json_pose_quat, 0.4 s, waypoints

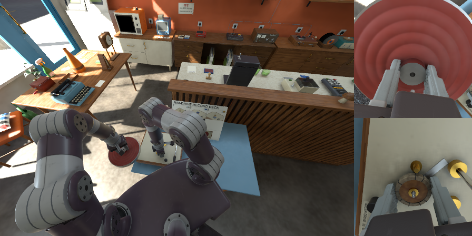R 327 -84 80, 0 0 -100, 98 -20 -1, 51. L 419 125 192, 0 0 -100, 0 -100 0, 38. Base. Camera 7 -36 925, 51 -29 -81, -49 -87 0
{"right": {"position": [0.327, -0.084, 0.080], "rotation": [0.003, -0.776, -0.631, 0.001], "gripper": 0.051}, "left": {"position": [0.419, 0.125, 0.192], "rotation": [0.001, -1.000, 0.001, -0.002], "gripper": 0.038}, "base": [0.000, 0.000, 0.000]}

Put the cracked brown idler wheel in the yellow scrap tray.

{"right": {"position": [0.329, -0.086, 0.100], "rotation": [0.002, -0.781, -0.624, 0.004], "gripper": 0.041}, "left": {"position": [0.419, 0.125, 0.194], "rotation": [0.001, -1.000, 0.001, -0.003], "gripper": 0.027}}
